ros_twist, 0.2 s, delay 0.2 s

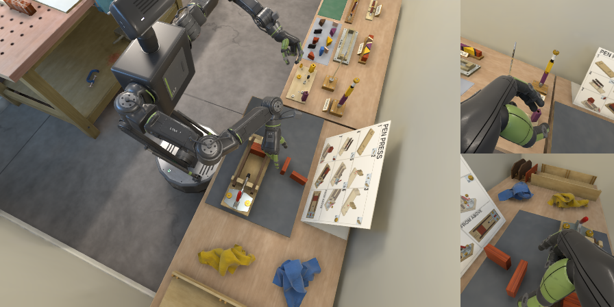R 599 -101 119, 47 -1 -88, -4 -100 -1, 59, tips 15 -4 124, 15 97 126, 6 43 74, -10 40 66, -22 39 60. L 503 322 210, 40 -70 -58, -87 -50 0, 27, tips 15 -26 124, 24 -68 125, 7 -68 125, -10 -40 66, -21 -39 59. Base. Camera 562 -530 1030, -17 36 -92, 93 38 -2

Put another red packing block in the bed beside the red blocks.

right_twist: {linear: {x: 0.002, y: 0.001, z: 0.000}, angular: {x: 0.00, y: 0.00, z: 0.00}}
right_gripper: {position: 0.059}
right_thumb: {thumb_x: 0.000, thumb_y: 0.000, thumb_z: 0.000}
right_index: {index_x: 0.000, index_y: 0.000, index_z: 0.000}
right_middle: {middle_x: 0.000, middle_y: 0.000, middle_z: 0.000}
right_ring: {ring_x: 0.000, ring_y: 0.000, ring_z: 0.000}
right_little: {little_x: 0.000, little_y: 0.000, little_z: 0.000}
left_twist: {linear: {x: -0.001, y: -0.002, z: 0.002}, angular: {x: 0.00, y: 0.00, z: 0.00}}
left_gripper: {position: 0.027}
left_thumb: {thumb_x: 0.000, thumb_y: 0.000, thumb_z: 0.000}
left_index: {index_x: 0.000, index_y: 0.000, index_z: 0.000}
left_middle: {middle_x: 0.000, middle_y: 0.000, middle_z: 0.000}
left_ring: {ring_x: 0.000, ring_y: 0.000, ring_z: 0.000}
left_little: {little_x: 0.000, little_y: 0.000, little_z: 0.000}
cmd_vel: {linear: {x: 0.000, y: 0.000}, angular: {z: 0.00}}
